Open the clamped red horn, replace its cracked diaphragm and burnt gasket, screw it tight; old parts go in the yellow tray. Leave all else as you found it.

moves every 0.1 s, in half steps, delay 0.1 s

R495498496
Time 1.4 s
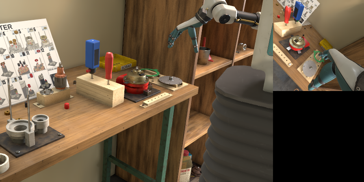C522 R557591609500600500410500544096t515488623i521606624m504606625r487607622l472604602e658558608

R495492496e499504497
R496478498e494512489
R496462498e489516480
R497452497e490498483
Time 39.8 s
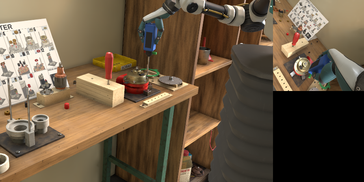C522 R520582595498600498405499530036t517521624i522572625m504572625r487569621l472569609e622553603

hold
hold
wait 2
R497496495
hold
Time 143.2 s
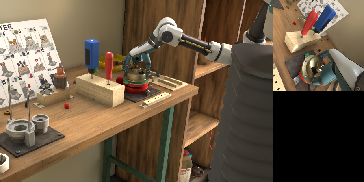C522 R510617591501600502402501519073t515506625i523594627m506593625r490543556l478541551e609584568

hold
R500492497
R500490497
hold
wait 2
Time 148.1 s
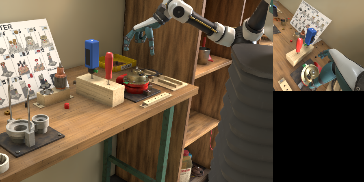C522 R510590588492597479405499533095t515492624i523602625m506602625r490540566l478539560e612574586

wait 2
R500498497
hold
Rm500499500
Ri498501500m499483498
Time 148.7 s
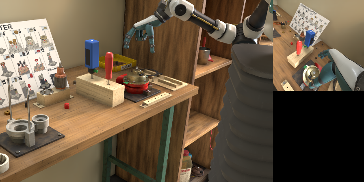C522 R510589588491597476406499534095t515492624i523602625m506602625r490540566l478539560e613571589

Rt500498499i495503499m498457484
Rt500496499i493503499m499446461
Ri494502499m501461454
Rm502483465
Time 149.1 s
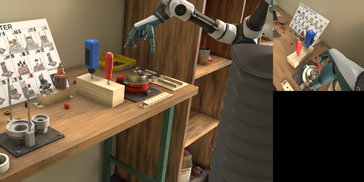C522 R510589588491597476406499534076t515490624i519603625m505560610r490540566l478539560e613571589

hold
Rm500499495
hold
R493500496499502502500t500511501i499489501
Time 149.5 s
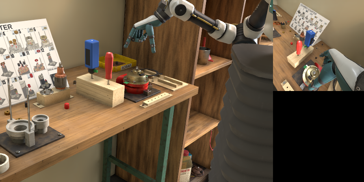C522 R510589588491597476406499534071t515488623i516605624m506543575r490540566l478539560e613571589

R480504493493506508500
R463508491490508515500t500514501i500487501
R448514492486512519500t500504501i500496501
R440518490483514522500t501516501i501484501m500500497r500501498l501501498
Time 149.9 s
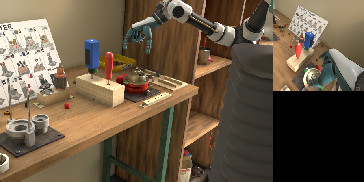C522 R506590587484595472407496538054t515499624i515594625m506543575r490540566l478539560e611574585

R437520487483516525500t500506500i500495500m500500499r500501500l501500500
R437520487482516527500t501518499i501484499m500500498r500500498l500500498
R437520487482516527500t500496499i500505499m500500501r500500501l500500501
R438520489483514525500m500500501
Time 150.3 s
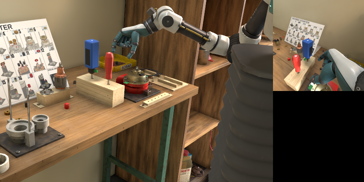C522 R491595585464585462414486549037t515511625i515582626m506543573r490541565l479539559e605580574

R440520487483514525500
R448516489486514522500
R464510493491510516500
R480504496495506509500
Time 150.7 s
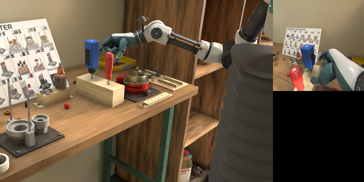C522 R477599582446572457423478560044t515506624i515587625m506543574r490541566l479539559e598583565

R493500496
hold
hold
hold
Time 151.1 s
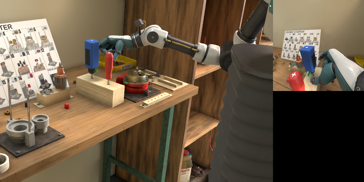C522 R474600582442569457425476562045t515506624i515588625m506543574r490541566l479539559e596583562

hold
R491510489499502502500
R479524482
R473528479
R475526481
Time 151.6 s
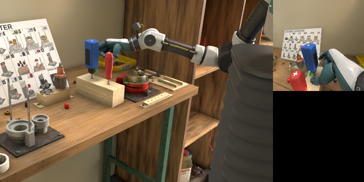C522 R471603580441568457426476563045t515506624i515588625m506543574r490541566l479539559e594583560

R480520483502502501500
R485516487
R491506492
hold
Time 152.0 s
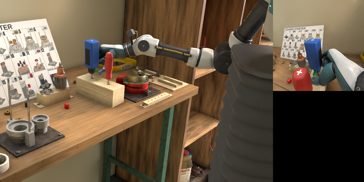C522 R467608577441568458427476563045t515506624i515588625m506543574r490541566l479539559e589583555

R503498497
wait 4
R504496498
hold
hold
